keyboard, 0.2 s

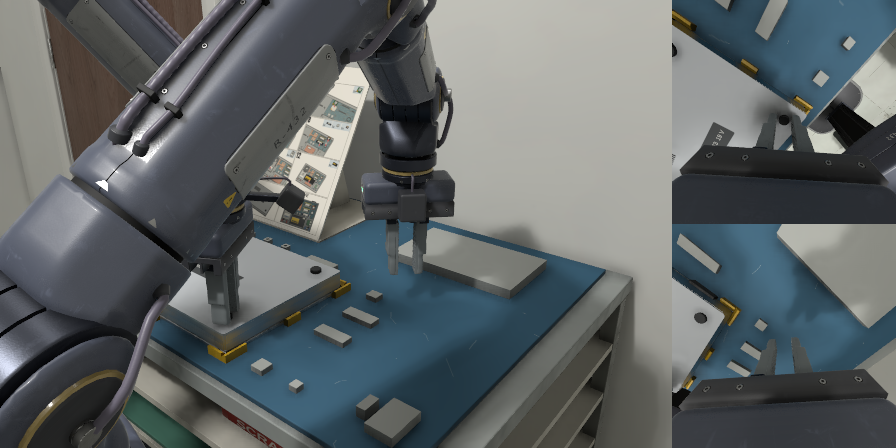R 85 361 723, 0 100 0, 100 0 6, 21. L -140 376 641, -1 100 0, -20 0 -98, 21. Base. Camera 431, -1 39 92, 100 2 0

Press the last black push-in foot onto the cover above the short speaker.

L> z8
